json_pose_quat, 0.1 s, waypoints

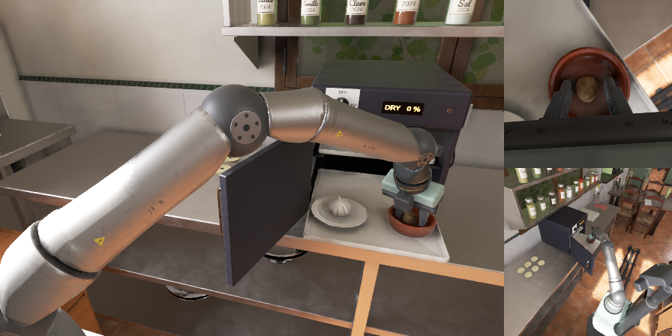R 560 -559 122, 37 -21 -91, -50 -86 0, 43. Base. Camera -129 -383 570, 85 26 -46, 29 -96 -2
{"arm": {"position": [0.560, -0.559, 0.122], "rotation": [0.056, 0.942, -0.255, 0.210], "gripper": 0.043}, "base": [0.000, 0.000, 0.000]}

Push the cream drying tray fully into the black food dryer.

{"arm": {"position": [0.552, -0.555, 0.175], "rotation": [0.054, 0.944, -0.250, 0.209], "gripper": 0.039}, "base": [0.000, 0.001, 0.000]}
